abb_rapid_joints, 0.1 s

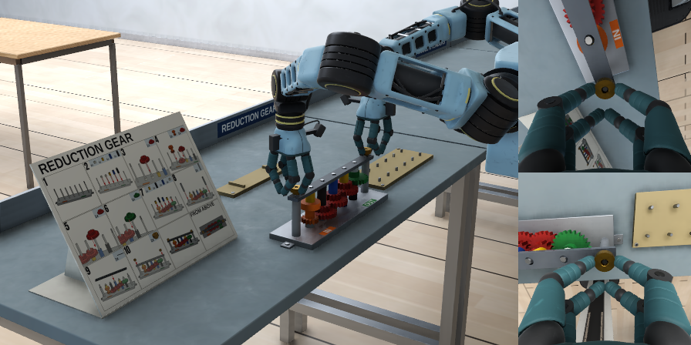R joints 108 29 -112 101 103 -75 160, 456 -85 128, -1 0 -100, -4 -100 0, 20, tips 18 -18 131, 19 18 131, -19 7 127, -19 -7 127. L joints -57 133 47 103 -71 69 -156, 479 248 128, 0 0 -100, -94 33 0, 20, tips 19 19 131, 19 -18 131, -19 -7 128, -19 7 128. Torso joints 708. Base. Camera -384 1598 733, 54 -77 -34, -82 -57 0
T_ROB_R: MoveAbsJ [107.9,29.1,-111.9,101.0,103.4,-74.8,159.6], vmax, fine, tool0;
T_ROB_R: g_MoveTo 20.0;
T_ROB_R: Set_thumb [18.4,-18.0,131.1];
T_ROB_R: Set_index [18.6,18.3,131.1];
T_ROB_R: Set_middle [-18.6,7.4,127.0];
T_ROB_R: Set_ring [-18.6,-6.5,127.3];
T_ROB_L: MoveAbsJ [-56.7,132.6,46.5,102.6,-71.5,69.1,-155.8], vmax, fine, tool0;
T_ROB_L: g_MoveTo 20.1;
T_ROB_L: Set_thumb [18.8,18.5,131.0];
T_ROB_L: Set_index [18.6,-17.8,131.2];
T_ROB_L: Set_middle [-18.6,-6.9,127.8];
T_ROB_L: Set_ring [-18.6,6.8,127.8];
Set_torso [707.8];
Set_base [0.0,0.0,0.0];

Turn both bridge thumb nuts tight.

T_ROB_R: MoveAbsJ [106.1,31.4,-109.9,101.7,101.4,-76.4,129.9], vmax, fine, tool0;
T_ROB_R: g_MoveTo 26.0;
T_ROB_R: Set_thumb [18.4,-22.0,131.1];
T_ROB_R: Set_index [18.6,22.3,131.1];
T_ROB_R: Set_middle [-18.6,11.4,127.0];
T_ROB_R: Set_ring [-18.6,-10.5,127.2];
T_ROB_L: MoveAbsJ [-53.4,132.7,42.8,105.1,-70.1,67.3,-126.9], vmax, fine, tool0;
T_ROB_L: g_MoveTo 26.2;
T_ROB_L: Set_thumb [18.8,22.6,131.0];
T_ROB_L: Set_index [18.6,-21.9,131.2];
T_ROB_L: Set_middle [-18.6,-10.9,127.8];
T_ROB_L: Set_ring [-18.6,10.9,127.8];
Set_base [-0.1,0.0,0.0];
